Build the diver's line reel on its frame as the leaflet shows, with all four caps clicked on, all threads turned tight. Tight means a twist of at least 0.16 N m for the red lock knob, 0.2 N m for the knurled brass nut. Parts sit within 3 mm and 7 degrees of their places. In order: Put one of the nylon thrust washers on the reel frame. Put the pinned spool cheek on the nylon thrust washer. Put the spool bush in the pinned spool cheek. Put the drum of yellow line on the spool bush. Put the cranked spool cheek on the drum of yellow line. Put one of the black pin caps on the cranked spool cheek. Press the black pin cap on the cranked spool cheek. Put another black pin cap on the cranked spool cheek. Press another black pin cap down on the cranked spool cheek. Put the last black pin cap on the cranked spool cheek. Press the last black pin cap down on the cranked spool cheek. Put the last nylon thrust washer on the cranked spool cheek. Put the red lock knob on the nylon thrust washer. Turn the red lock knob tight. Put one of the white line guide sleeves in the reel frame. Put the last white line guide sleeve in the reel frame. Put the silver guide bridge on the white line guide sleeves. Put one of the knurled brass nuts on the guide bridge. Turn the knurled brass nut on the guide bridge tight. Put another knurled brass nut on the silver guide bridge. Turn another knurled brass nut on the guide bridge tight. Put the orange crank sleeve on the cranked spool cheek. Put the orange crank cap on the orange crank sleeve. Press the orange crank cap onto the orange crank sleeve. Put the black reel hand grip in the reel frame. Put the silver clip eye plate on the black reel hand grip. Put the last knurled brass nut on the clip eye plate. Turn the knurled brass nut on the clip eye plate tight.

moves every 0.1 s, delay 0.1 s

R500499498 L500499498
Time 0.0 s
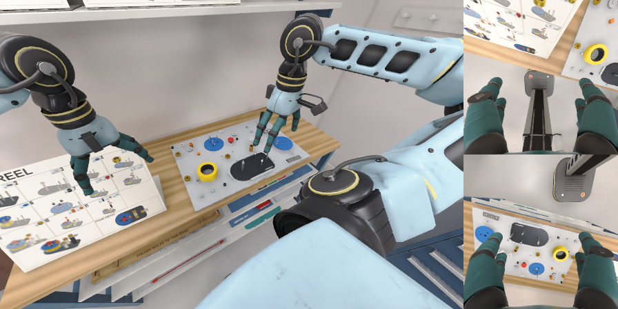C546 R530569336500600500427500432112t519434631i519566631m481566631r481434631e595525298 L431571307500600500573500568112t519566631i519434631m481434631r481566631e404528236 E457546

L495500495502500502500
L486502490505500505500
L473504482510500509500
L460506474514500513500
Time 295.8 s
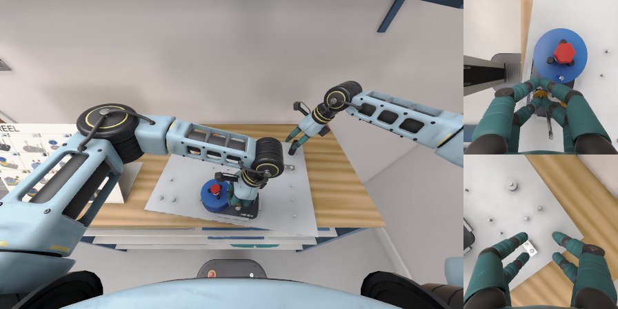C551 R560609355479596520571500570037t519473631i519527631m481527631r481473631e610548278 L500618299472596494480500598000t519505631i519493632m481495631r481508631e440554304 E500552

L501500495501450498500
L501500496501462499500
L500500497500477499500i500505498m500504498
hold
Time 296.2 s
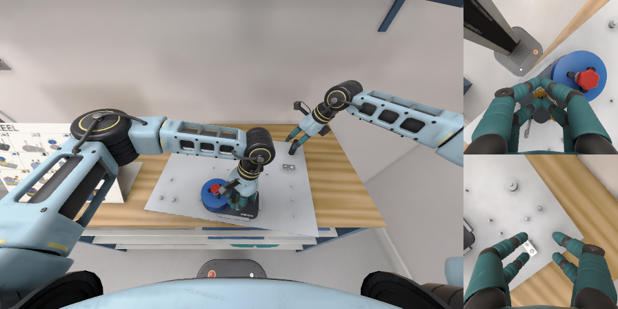C551 R560608355479596521571500570037t519473631i519527631m481527631r481473631e610548277 L501618297481596481429500571000t519505631i519493631m481495631r481508631e436555304 E500552

hold
L499500499500500500500
Lt500497498i500504497r500496498
L499500499500501500500m500504498
L498503500500517500500
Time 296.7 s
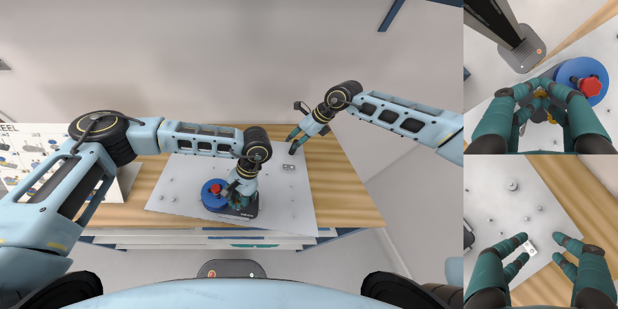C551 R560608355479596520571500570037t519473631i519527631m481527631r481473631e610548277 L502618297482596480426500567000t519505631i519493631m481495631r481508631e435556304 E500552

L497508501501540500500t500498499i500504498
L497508503501560500500
L497505504500568500500
L498504505500570501500
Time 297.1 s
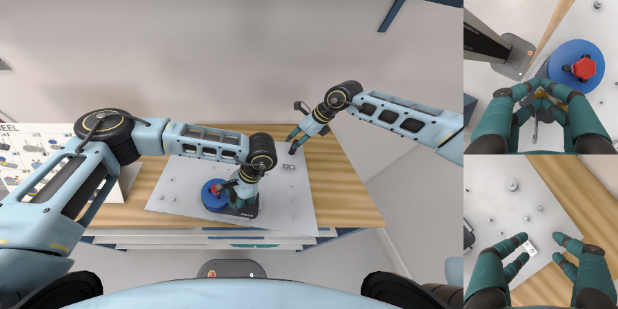C551 R560608355479596521571500570037t519473631i519527631m481527631r481473631e610548278 L501619298476597491466500594000t519505630i519493630m481495630r481508630e438555304 E500552

L500504506500570501500
L501504506500571501500m500503499r500496499
L502504505500571501500
L503504504500570501500m500503499r500497499
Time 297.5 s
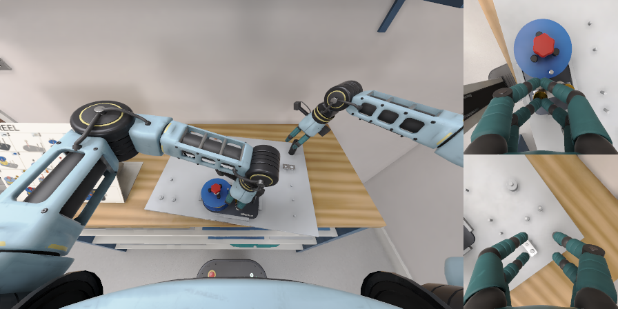C551 R560608355479596520571500570037t519473631i519527631m481527631r481473631e610548278 L501619301478597514550499587000t519505630i519493630m481495630r481508630e440551304 E500552

L505504503500570501500
L505504502500570501500
L506504500500571500500m500502499
L506504499500571500500e477490497
